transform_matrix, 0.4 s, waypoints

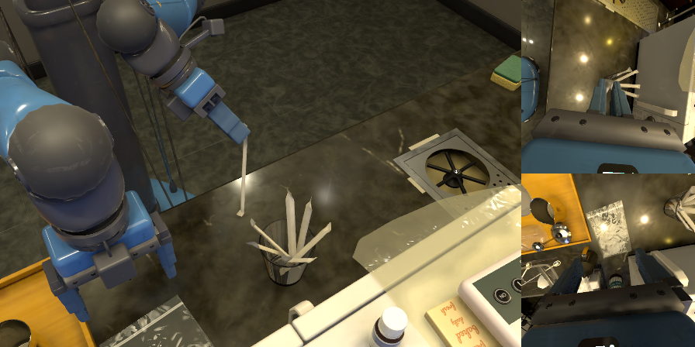R 627 -116 269, 0 0 -100, 0 100 0, 94. L 451 126 243, 40 47 -78, 90 -5 43, 13. Camera 930 -113 768, -56 33 -76, 51 86 0
right matrix: -1.000 0.000 0.000 0.627 0.000 1.000 0.000 -0.116 0.000 0.000 -1.000 0.269; gripper: 0.094
left matrix: -0.161 0.902 0.401 0.451 0.879 -0.054 0.475 0.126 0.449 0.429 -0.784 0.243; gripper: 0.013

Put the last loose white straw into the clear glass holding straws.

left matrix: -0.053 0.896 0.441 0.499 0.711 -0.276 0.647 0.135 0.701 0.348 -0.622 0.263; gripper: 0.011
